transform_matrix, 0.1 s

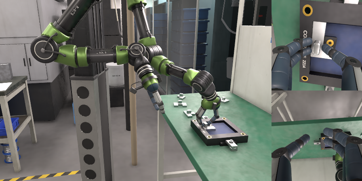R 259 -243 211, 35 12 -93, -32 95 0, 28, tips 0 -23 146, 12 22 146, -12 22 146. L 469 -26 55, -15 13 -98, 95 30 -10, 19, tips 0 19 144, 12 -17 146, -12 -17 146. Base. Camera 310 -1100 549, -17 94 -29, 99 17 -2
right matrix: -0.879 -0.320 0.352 0.259 -0.297 0.947 0.120 -0.243 -0.372 0.001 -0.928 0.211; gripper: 0.028; thumb: 0.000 -0.023 0.146; index: 0.012 0.022 0.146; middle: -0.012 0.022 0.146
left matrix: -0.276 0.950 -0.146 0.469 0.946 0.296 0.133 -0.026 0.170 -0.101 -0.980 0.055; gripper: 0.019; thumb: 0.000 0.019 0.144; index: 0.012 -0.017 0.146; middle: -0.012 -0.017 0.146
base: 0.000 0.000 0.000

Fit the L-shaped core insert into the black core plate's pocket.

right matrix: -0.879 -0.320 0.353 0.259 -0.297 0.947 0.120 -0.243 -0.373 0.000 -0.928 0.211; gripper: 0.029; thumb: 0.000 -0.024 0.146
left matrix: -0.276 0.950 -0.146 0.469 0.946 0.295 0.133 -0.026 0.169 -0.101 -0.980 0.055; gripper: 0.027; thumb: 0.000 0.023 0.145; index: 0.012 -0.021 0.147; middle: -0.012 -0.021 0.147
